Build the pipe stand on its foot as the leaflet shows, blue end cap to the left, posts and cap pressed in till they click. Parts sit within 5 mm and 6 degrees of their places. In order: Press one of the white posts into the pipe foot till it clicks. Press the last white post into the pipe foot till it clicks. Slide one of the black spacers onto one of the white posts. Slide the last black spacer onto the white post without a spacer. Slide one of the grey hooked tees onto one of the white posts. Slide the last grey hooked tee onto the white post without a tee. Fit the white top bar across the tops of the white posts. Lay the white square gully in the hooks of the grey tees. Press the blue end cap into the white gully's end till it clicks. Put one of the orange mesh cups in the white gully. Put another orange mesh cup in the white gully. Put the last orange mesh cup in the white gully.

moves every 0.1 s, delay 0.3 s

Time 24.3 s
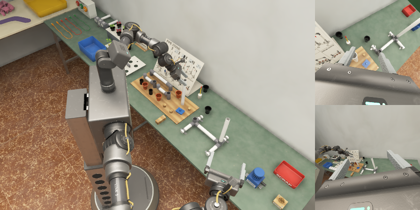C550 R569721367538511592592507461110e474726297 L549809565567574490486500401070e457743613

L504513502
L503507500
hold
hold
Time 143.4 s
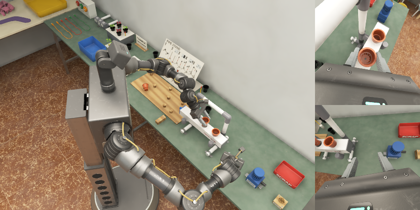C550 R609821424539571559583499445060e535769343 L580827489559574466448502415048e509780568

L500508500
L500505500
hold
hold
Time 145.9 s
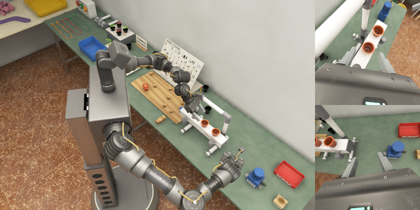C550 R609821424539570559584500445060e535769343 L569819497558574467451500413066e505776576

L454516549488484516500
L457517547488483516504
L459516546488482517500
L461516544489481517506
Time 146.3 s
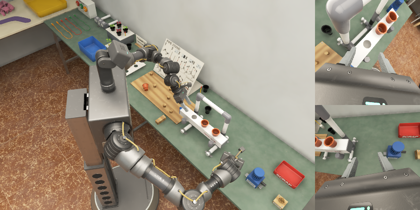C550 R609821424539571559584499445060e535769343 L550821516551579467470480407066e489771593

L464515544489481517500
L466515541489481516505
L467514541489480515500
L468514540490480515504
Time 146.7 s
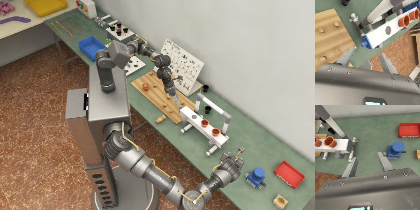C550 R609821424539571559584499445060e535769343 L534828535541585465502461408075e468765605

L469513540490480515500
L470512539490480515504
L470512539490480514500
L470512540490479514503
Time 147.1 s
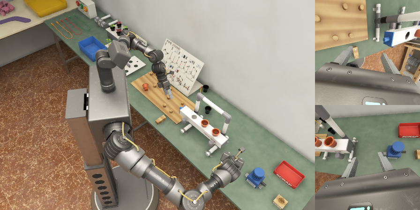C550 R609821424539570559584499445060e535769343 L520833552532587462536452420084e451757611

L470512541490479513500
L470512542490479513500
L470512543490478513500
L470511544490478512500
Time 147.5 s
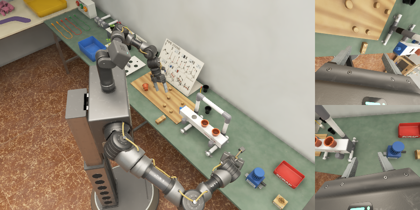C550 R609821424539571559584500445060e535769343 L508838569526587458567453442091e440748613

L468511547489478512500
L468511548489479511500
L467513552490479511500
L467513553491481509500
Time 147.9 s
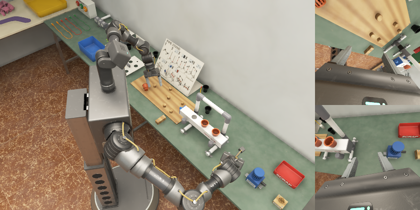C550 R609821424539571559584499445060e535769343 L496843586524585453588460473091e433741614

L467513554493484507500
L468513553495489505500
L471513550498494502500
L476514542
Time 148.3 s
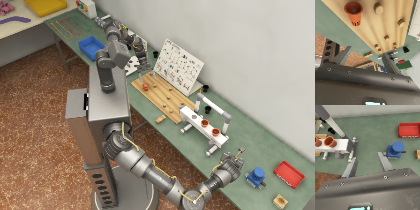C550 R609821424539571559584499445060e535769343 L483848608527582449596472505091e431740614

L483516529500499500500
L492516516
L498514504
L501509499
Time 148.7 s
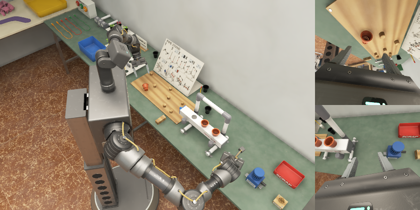C550 R609821424539571559584499445060e535769343 L471854628529580448596475514091e436753612

hold
hold
L500500500
hold
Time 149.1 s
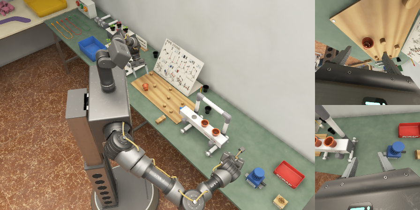C550 R609821424539571559584499445060e535769343 L471858629529580448596475514091e439757612

L500502499500500500477
L503508495e498499499
L506515490e500505499
L508520487501500500500e501512497
L509525485e503517495
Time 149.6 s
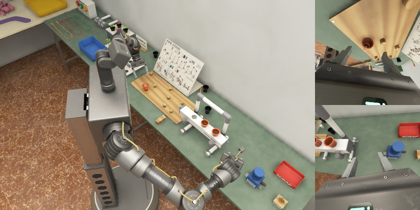C550 R609821424539571559583499445060e535769343 L471859629528581448596475514081e439758611

L509526485
L509526485
L508522487
L506517490
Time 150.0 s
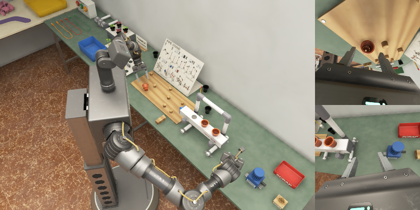C550 R609821424539571559583499445060e535769343 L475869623528581449596475513068e440764610

L503509494
hold
L500500500
L500500500501500500478
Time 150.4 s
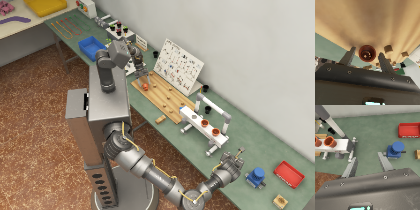C550 R609821424539571559583499445060e535769343 L477876619528581449596475513068e442769608

hold
L500499500500500500500
hold
hold
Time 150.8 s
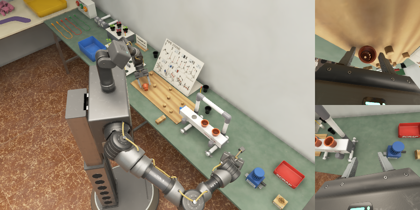C550 R609821424539571559584499445060e535769343 L477876619528582449596475513068e442769608

L500500500
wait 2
L501488497
L503475493
L509464481500501500500
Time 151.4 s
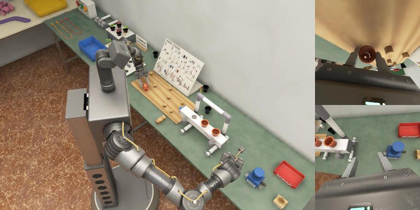C550 R609821424539571559584499445060e535769343 L477876619528581449596475513048e442769608

L516461466499503500500
L523460455500509497500
L527462451502515493500
L528465452504520490500
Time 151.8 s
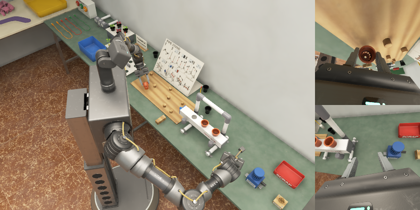C550 R609821425539571559584499445060e535769343 L480866613528581449596475512048e435755612

L528468454506522487500
L526473458506523486500
L526476460506523485500
L526478461507523485500
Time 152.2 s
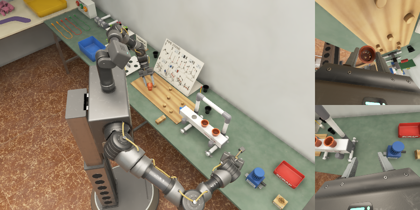C550 R609821424539571559583500445060e535769343 L489852596525581447594467494048e434746613

L525479463508521484500
L526480464508521483500
L526481465508520483500
L527482465509519482500
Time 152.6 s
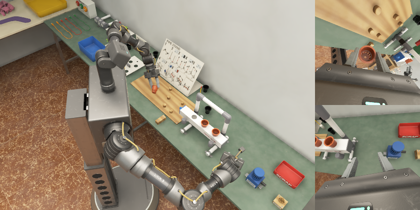C550 R609821424539571559583499445060e535769343 L501841578524581447576450458048e435744614

L527482466510518482500
L528483465511517482500
L529483465512516482500
L531484465513516481500
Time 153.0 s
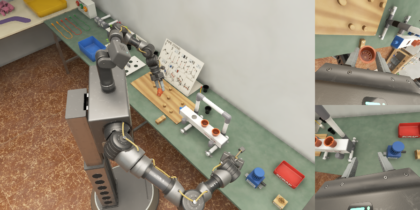C550 R609821424539571559583499445060e535769343 L510834565529581449551442436048e437746614

L531485465514515481500e527521494
L533485464515514482500
L534485463516514483500
L537485461517514483500
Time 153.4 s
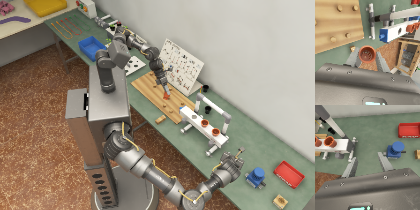C550 R609821424539571559583499445060e535769343 L522828551539580455518446418048e444753612

L540486459518513483500
L542487457518512484500
L545489455518512485500
L545492455516511488500
